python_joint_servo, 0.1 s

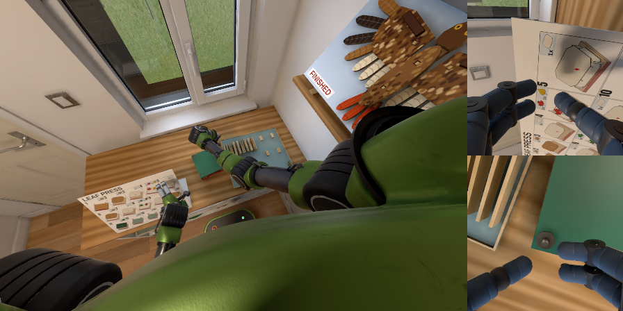R joints -26 25 55 -43 -80 -84, 596 -59 889, 4 -2 -100, -47 88 -4, 22, tips 0 -20 129, 12 19 130, -12 19 130. L joints -30 -40 133 -26 -79 47, 365 229 1050, 87 33 -37, -39 0 -92, 18, tips 0 18 146, 12 -17 146, -12 -17 147. Torso joints 787. Base. Head -20 64. Camera 90 -19 1771, 40 -15 -90, -34 -94 0
right.servo_j([-0.451, 0.438, 0.964, -0.748, -1.398, -1.472])
right.gripper.move(0.022)
right.move_thumb(0.000, -0.020, 0.129)
right.move_index(0.012, 0.019, 0.130)
right.move_middle(-0.012, 0.019, 0.130)
left.servo_j([-0.516, -0.689, 2.319, -0.447, -1.383, 0.823])
left.gripper.move(0.018)
left.move_thumb(0.000, 0.018, 0.146)
left.move_index(0.012, -0.017, 0.146)
left.move_middle(-0.012, -0.017, 0.147)
torso.move(0.787)
base.move(0.000, 0.000, 0.000)
head.move(-0.343, 1.125)

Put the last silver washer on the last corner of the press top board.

right.servo_j([-0.418, 0.401, 1.133, -0.656, -1.613, -1.309])
left.move_thumb(0.000, 0.017, 0.145)
head.move(-0.342, 1.125)
